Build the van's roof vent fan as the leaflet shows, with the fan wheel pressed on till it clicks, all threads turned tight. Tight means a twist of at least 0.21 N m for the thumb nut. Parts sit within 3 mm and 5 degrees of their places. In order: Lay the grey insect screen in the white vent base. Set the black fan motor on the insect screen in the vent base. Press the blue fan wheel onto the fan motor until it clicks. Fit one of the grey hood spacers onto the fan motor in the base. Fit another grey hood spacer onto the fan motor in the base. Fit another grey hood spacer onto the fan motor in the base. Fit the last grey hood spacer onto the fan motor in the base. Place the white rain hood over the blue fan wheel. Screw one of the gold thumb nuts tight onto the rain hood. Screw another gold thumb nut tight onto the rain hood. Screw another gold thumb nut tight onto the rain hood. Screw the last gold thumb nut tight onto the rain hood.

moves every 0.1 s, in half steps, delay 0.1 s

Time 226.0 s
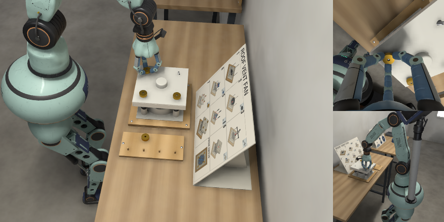C550 R485737497502600500519500402021t500481646i517509647m484508646e425612509

R502498499500620500500
R502498499500618500500
R502498499502618499500
R502498499502618499500
R501498497501618502500
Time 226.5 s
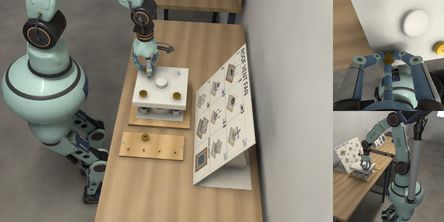C550 R485737497501600500420501440021t500481646i517509647m484508646e426612509

R501498497501610502500
R501498497500568500500
hold
hold
hold
